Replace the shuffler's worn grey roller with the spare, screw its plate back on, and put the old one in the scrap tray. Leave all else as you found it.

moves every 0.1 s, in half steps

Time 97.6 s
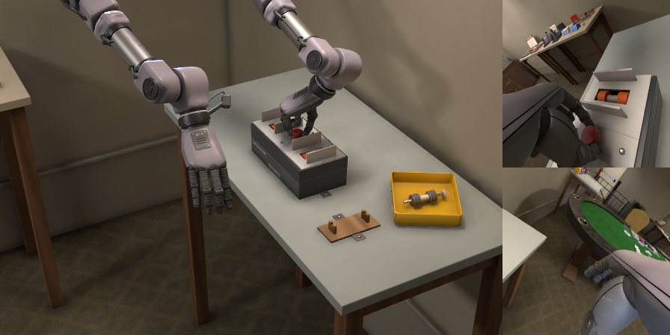C533 R474738595500600500535500406096t515488623i526605624m505606625r484606622l460602603e407651661 L521754677500600499595499468011t515471624i522436625m505455563r488457556l472460551e497670722

L496498500502520501500
L500498500503432499500t499500500i500499500
L505500504503382499500i500499500
L504500502500372500500t500502500i500497500
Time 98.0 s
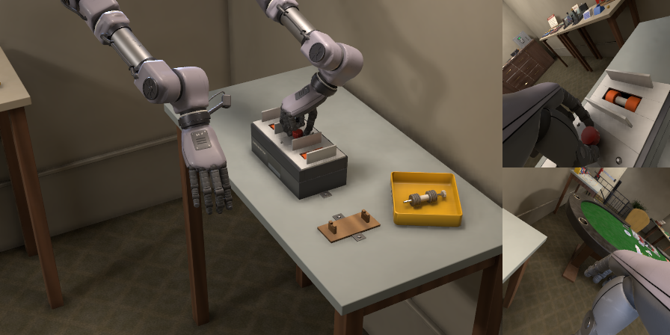C533 R475738595500600500535500406096t515488623i526605624m505606625r484606622l460602603e407651661 L521754678501600501599499512013t514473624i522435625m505455563r488457556l472460551e498672728

L503500499497374501500t501502500
L502500501497370501500
L502498501497372501500t501502500m500501504r500501503l500501503
L499498502497374501500i500499500m500501506r500502506l500502505
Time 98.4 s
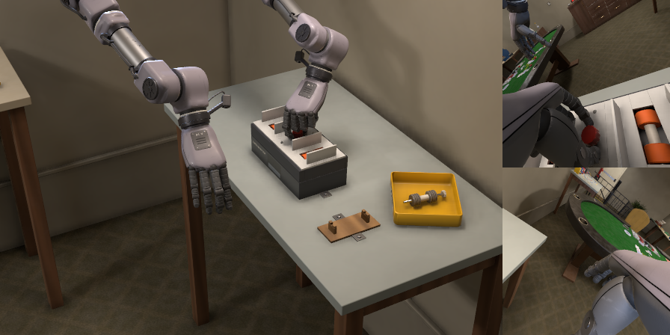C533 R474738595500600500535500406096t515488623i526605624m505606625r484606622l460602603e407651661 L522754678501600502553498585016t515475624i522432625m505456565r488458558l473461553e496674755

L499498502496380500500t500502500m500500507r500503507l501502505
L499498502496384498500i500498500m500500506r500502506l500501504
L500498500496392498500m500500505r500501504l500500503
L498498499496396498500m500500504
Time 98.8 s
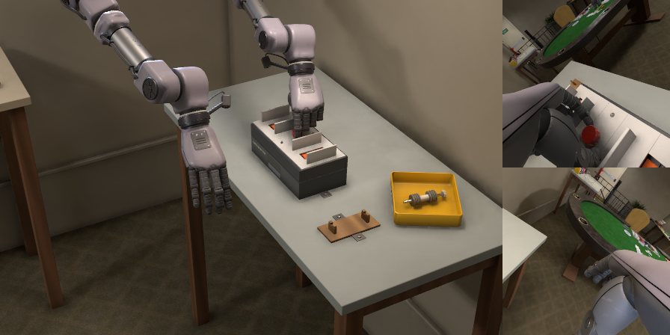C533 R474738595500600500535500406096t515488623i526605624m505606625r484606622l460602603e407651661 L522754678499600501478499597018t515476624i522431625m505457573r489460565l473462558e481677766

L498500499499400497500
L498500499499400497500r500500501l500500501
L498500499499402497500i500500501
L497500501499394497500
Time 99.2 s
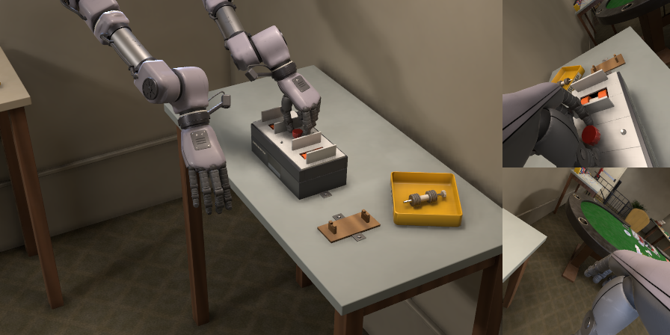C533 R474738595500600500535500406096t515488623i526605624m505606625r484606622l460602603e407651661 L522754679499600501420499561018t515477624i523430626m505456574r489460566l473462559e466679762

L498500499501382498500
L496498498501374498500
L499498497501372498500
L498498499501372498500
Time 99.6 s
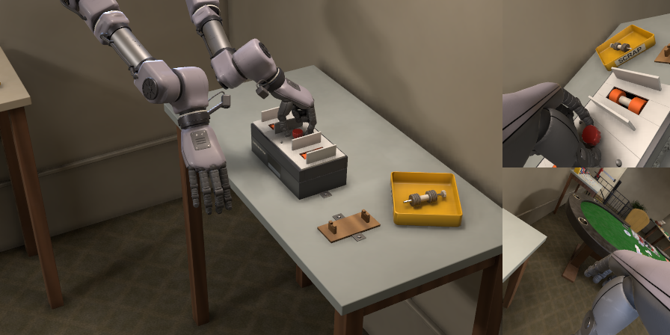C533 R474738595500600500535500406096t515488623i526605624m505606625r484606622l460602603e407651661 L521754679499600500402499479018t515477624i522430626m505456574r489460566l473462559e460680745

L497498497501372498500
L497498497503370499500
L497498497503372499500i500502500
L499498497502372501500t500497501i499505500
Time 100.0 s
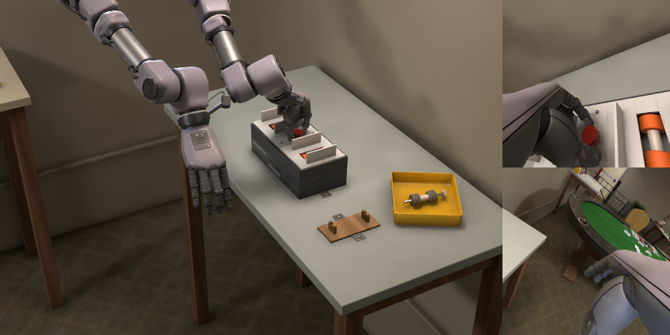C533 R474738595500600500535500406096t515488623i526605624m505606625r484606622l460602603e407651661 L520754679500600499456499410018t515477624i522431626m505456574r489460566l473462559e468677723

L499498497502374501500t500496500i499506499
L501496498504404502500t500495500i499506500
L501496498504448502500t500495500i499505500
Lt501500500i500501500
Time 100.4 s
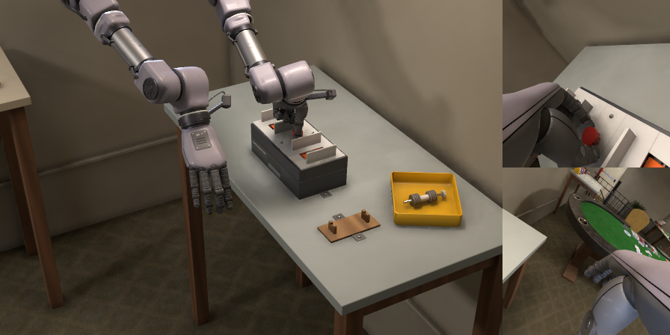C533 R474738595500600500535500406096t515488623i526605624m505606625r484606622l460602603e407651661 L521754678500600500509500400012t514473625i522436626m505456574r489460566l473462559e479672711

Lt502493498i500507497m500500499r500500499l500500499
Lt502487496i499513495m500500497r500500497l500500497
L500500500499530502500t502482495i499517494
L499500502497578501500m500500497r500500497
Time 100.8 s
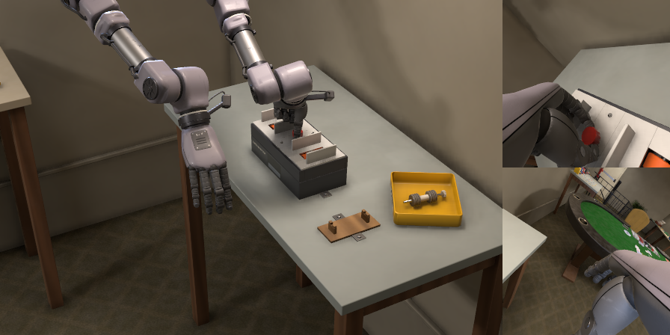C533 R474738595500600500535500406096t515488623i526605624m505606625r484606622l460602603e407651661 L521754678499600500496500400009t514471624i522438625m505456571r489460563l473462557e478672712

L499500502498614499500m500500497r500500497l500500498
L501500503500628500500m500500497l500500498
L501500503501630498500m500500497r500500497l500500498
L501500503498630499500m500500497r500499497l500499498
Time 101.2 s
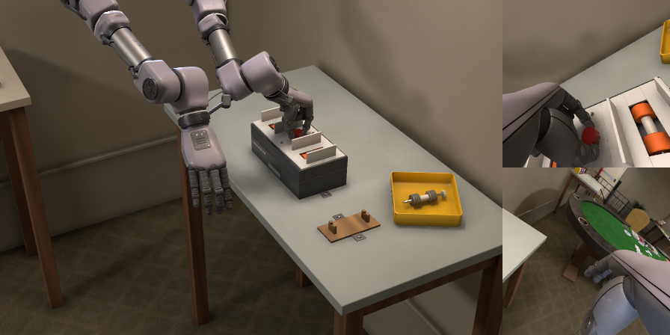C533 R474738595500600500535500406096t515488623i526605624m505606625r484606622l460602603e407651661 L521754679499600501421500439009t515471624i522437625m505456568r489460560l473462555e465678728

L502500501498628499500
L502500501498630499500i499517494m500500497r500499498l500499498
L502500501498628499500
L502500501498630499500
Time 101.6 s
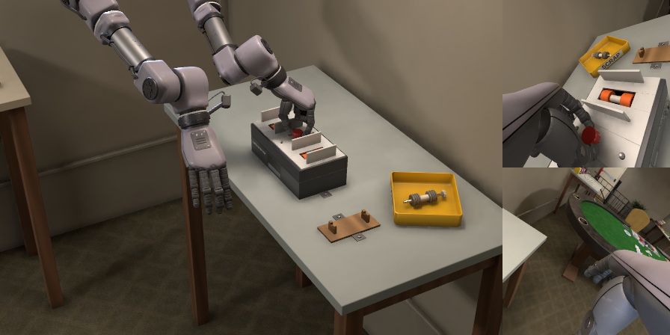C533 R474738595500600500535500406096t515488623i526605624m505606625r484606622l460602603e407651661 L522754679499600501403499524009t514471624i522437625m505456564r488459557l473461552e460680750

L501500498498622499500m500499498r500499499l500499498
L501498498497610501500
L501498498497602501500
L501500498497598501500
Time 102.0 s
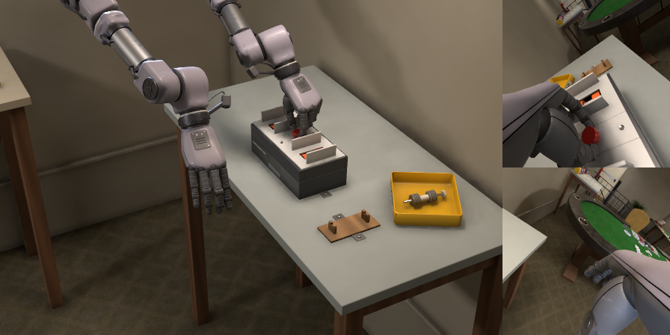C533 R474738595500600500535500406096t515488623i526605624m505606625r484606622l460602603e407651661 L522754678500600501446499584010t514471624i522438625m505455563r488458556l472460551e468679763

L501500498497598501500
L501500498499600502500
L499500497499608502500
L498500499499612502500
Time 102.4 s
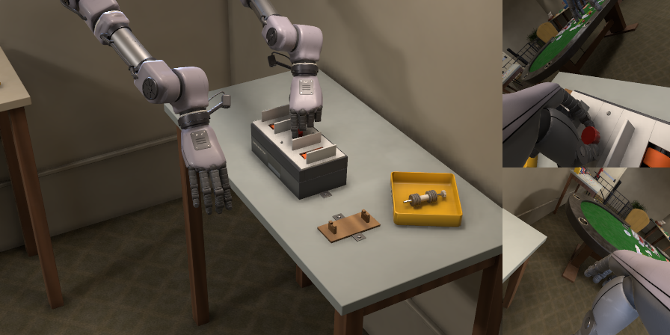C533 R474738595500600500535500406096t515488623i526605624m505606625r484606622l460602603e407651661 L522754678501600501515499599010t514471624i522438625m505455563r488458556l472460551e485676765

L498498499501620503500
L498498499501626503500
L498500499501628503500
L496500498501626503500
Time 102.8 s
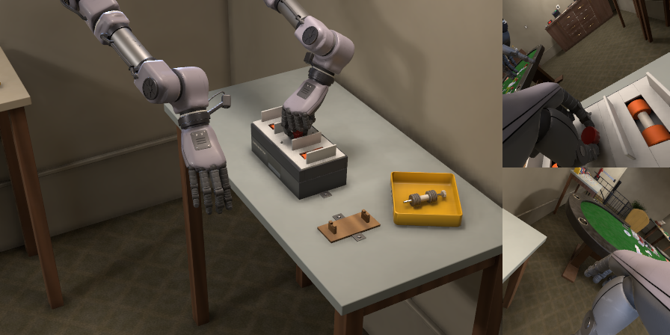C533 R474738595500600500535500406096t515488623i526605624m505606625r484606622l460602603e407651661 L521754678502600500586499552009t514471624i522438625m505455563r488458556l472460551e498674749

L496498498501628503500
L496498500501626503500t502489497i499512496r500499499
L496498500502626501500t501497499i500503499r500499500
L496498500503608499500t499500500i500499500r500501500
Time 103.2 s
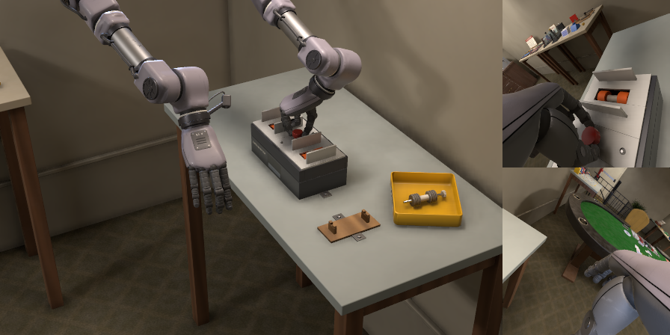C533 R474738595500600500535500406096t515488623i526605624m505606625r484606622l460602603e407651661 L521754678500600498595499468011t515472624i522437626m505455563r488457556l472460551e497671723

L498498499504520500500t499500500r500501501
L503500499503430499500t499500500i500499500
L507500503502384501500t500500499i500499500
L504500502499372502500t501503500i500497500
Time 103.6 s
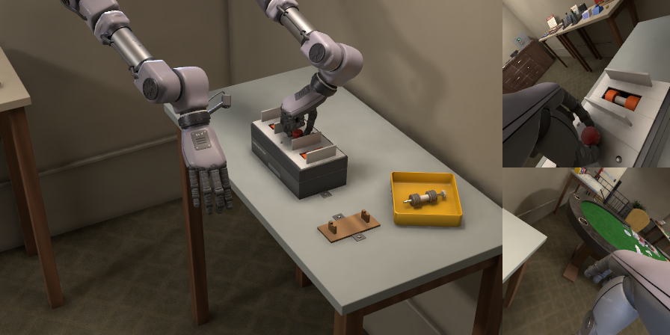C533 R474738595500600500535500406096t515488623i526605624m505606625r484606622l460602603e407651661 L521754678501600500599499512013t514473624i522435626m505455563r488458557l472460551e498672728

L503500499499372502500t501505500i500495500m500501504r500501503l500501503
L502498501497372501500t501503501m500502507r500501505l500501504
L501498503497370501500i500498500m500502507r500502506l500501504
L499500502497372501500m500500506r500501505l500501505
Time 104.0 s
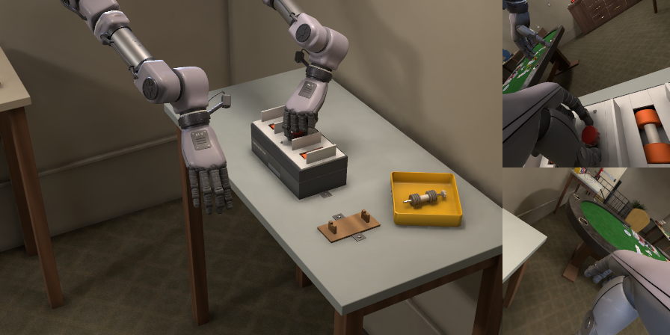C533 R474738595500600500535500406096t515488623i526605624m505606625r484606622l460602603e407651661 L522754678501600502553498585018t515477625i522430626m505457570r489460562l473461555e496674755

L499500502497378501500m500499505r500500504l500501504
L500498500496386498500l500501504
L499498502497392497500
L498498499497398497500r500500501
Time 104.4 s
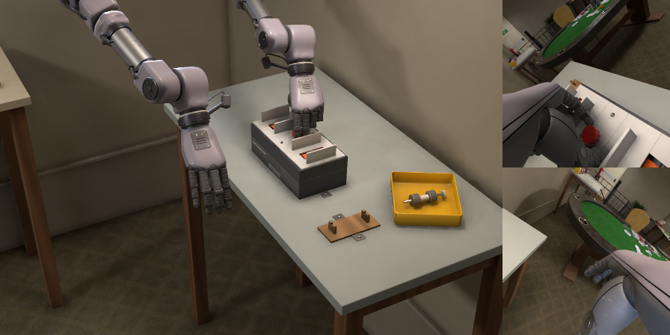C533 R474738595500600500535500406096t515488623i526605624m505606625r484606622l460602603e407651661 L522754678500600501478499598019t515477625i522430626m505456574r489460565l473462559e481677766

L498498499498398499500
L497500501498400499500
L497500501499402497500
L497500501501394498500
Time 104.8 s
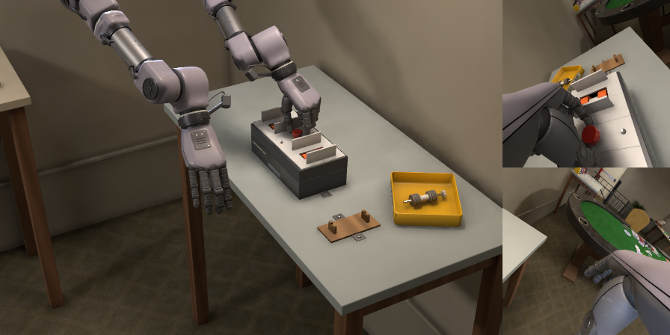C533 R474738595500600500535500406096t515488623i526605624m505606625r484606622l460602603e407651661 L522754679499600501421499561019t515477625i522430626m505456574r489460566l473462559e466679762

L498500499501380498500
L498498499501374498500
L496498498502372496500
L496498498501372498500
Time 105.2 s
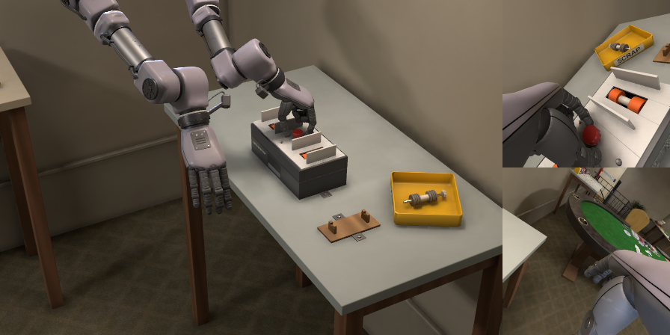C533 R474738595500600500535500406096t515488623i526605624m505606625r484606622l460602603e407651661 L521754679499600500402499479018t515477625i522430626m505456574r489460566l473462559e460680745

L497498497501370498500
L499498497503372499500
L499498497502372501500t500498500i500501500
L499498497502368501500t500494500i499505500
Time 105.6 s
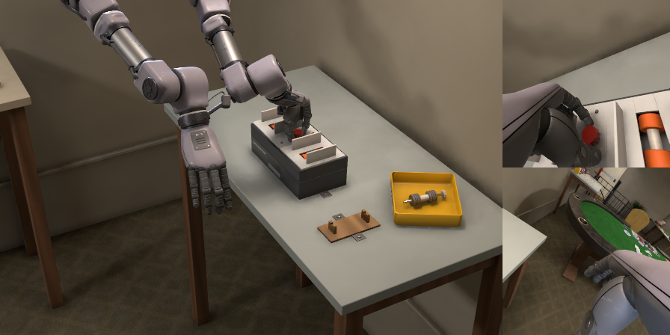C533 R474738595500600500535500406096t515488623i526605624m505606625r484606622l460602603e407651661 L521754678500600498455498411017t515476625i522431626m505456574r489460566l473462559e468677723

L499498497504372502500t500493500i499506500
L499496497504400502500t500494500i499506500
L500496500504450502500t501497499i500502499
Lt501492497i499509497m500500499r500500499l500500499
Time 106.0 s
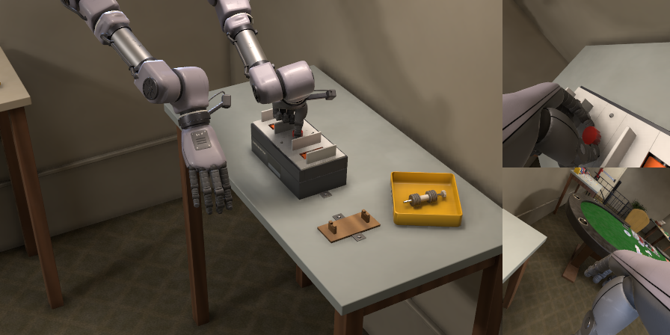C533 R474738595500600500535500406096t515488623i526605624m505606625r484606622l460602603e407651661 L520754678500600500509500400011t514472625i522436626m505456574r489460566l473462559e479672711

Lt502485495i499514495m500500497r500500497l500500497
Lt502481494i499515494
Li499514495m500500497r500500497
L500498500500512500500t503478493i498518493m500500497r500500497l500500498
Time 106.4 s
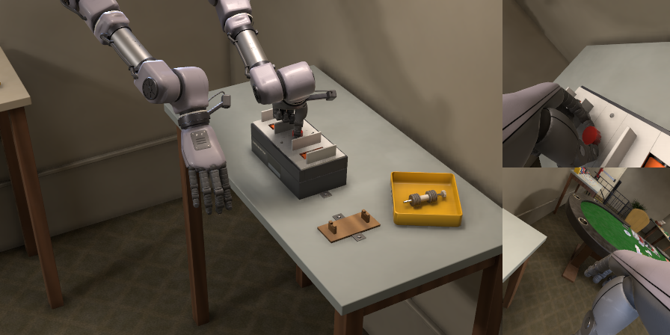C533 R474738595500600500535500406096t515488623i526605624m505606625r484606622l460602603e407651661 L520754678500600500509500400009t513471624i522438625m505456570r489460562l473462557e480671711

L502498501498556499500t504475491i498521491m500500497l500500498
L501498503498600499500t505474491i498522491m500500497r500500497l500500498
L501498503500622500500m500500497l500500498
L503498503500626500500m500500497r500499497l500499498
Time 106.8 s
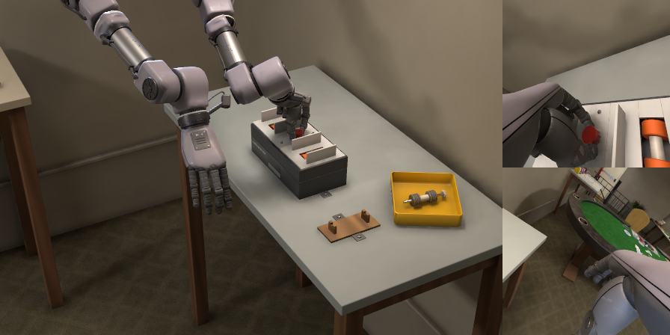C533 R474738595500600500535500406096t515488623i526605624m505606625r484606622l460602603e407651661 L521754679499600500445500417008t513470624i522438625m505456566r489460559l473462554e470676720

L504498502498630499500
L504498502498628499500m500500497r500499498l500499498
L504498500499628497500
L504498500498626499500i498523490m500499498r500499499l500499499
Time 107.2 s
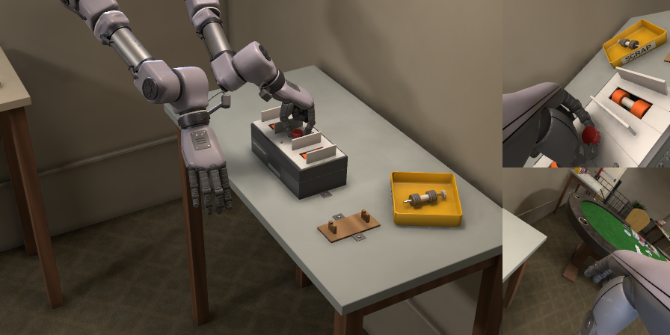C533 R474738595500600500535500406096t515488623i526605624m505606625r484606622l460602603e407651661 L521754679499600501400499492008t513469624i522437625m505456563r488458557l473461552e460680742

L503498499498626499500
L503498499497624501500
L501498498497618501500
L501498498497606501500
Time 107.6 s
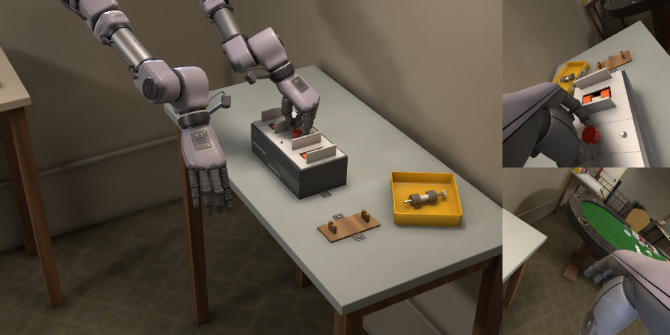C533 R474738595500600500535500406096t515488623i526605624m505606625r484606622l460602603e407651661 L522754679500600502426499568008t512469624i522437625m505455563r488458556l472461552e464679760

L502498496497600501500
L501498498497600501500t507476491r500499499l500499499
L501498498497598501500
L499498497499602502500
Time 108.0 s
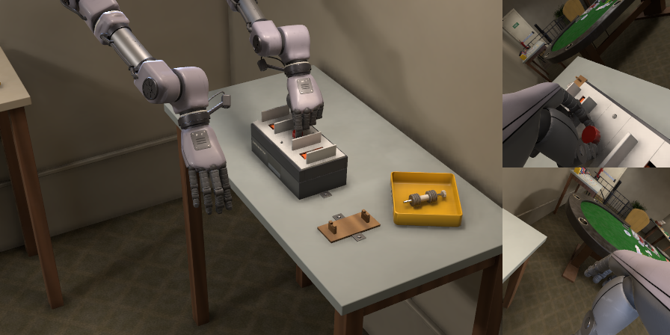C533 R474738595500600500535500406096t515488623i526605624m505606625r484606622l460602603e407651661 L522754678502600501487500599008t513469624i522437625m505455563r488457556l472460551e477677766

L499498497501610503500
L497498497500614504500
L497498497500620504500
L496498498501626503500
